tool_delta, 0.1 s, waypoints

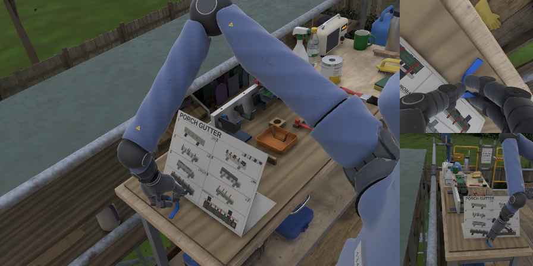R -225 957 878, 13 94 33, -99 15 -3, 0, tips 0 -12 176, 15 6 176, -15 15 178. Base. Camera 1050, -8 61 79, 99 13 0

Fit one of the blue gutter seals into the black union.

R500500500500501500499t500509496i500497499m500487495 B500500500
